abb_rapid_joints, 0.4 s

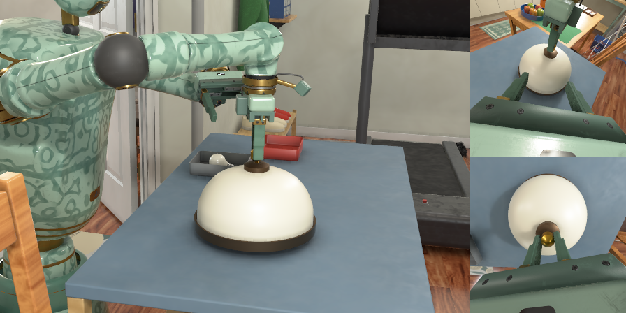R joints 124 29 -103 82 -107 110 1, 578 -165 173, 0 0 -100, 24 -97 0, 25. L joints 80 32 -54 126 -141 79 2, 497 -16 211, 42 -74 -53, -87 -49 0, 74. Torso joints 219. Base. Camera 736 -1358 526, -16 94 -29, 98 17 2
T_ROB_R: MoveAbsJ [124.5,29.1,-103.3,81.7,-107.1,109.9,0.9], vmax, fine, tool0;
T_ROB_R: g_MoveTo 25.0;
T_ROB_L: MoveAbsJ [79.6,31.7,-53.9,125.8,-140.6,78.8,2.2], vmax, fine, tool0;
T_ROB_L: g_MoveTo 74.0;
Set_torso [219.2];
Set_base [0.0,0.0,0.0];

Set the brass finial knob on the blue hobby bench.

T_ROB_R: MoveAbsJ [126.4,28.4,-106.6,81.5,-103.8,107.4,-47.6], vmax, fine, tool0;
T_ROB_R: g_MoveTo 20.7;
T_ROB_L: MoveAbsJ [79.7,31.7,-53.9,125.7,-140.6,78.7,2.2], vmax, fine, tool0;
Set_base [0.0,-0.1,0.0];
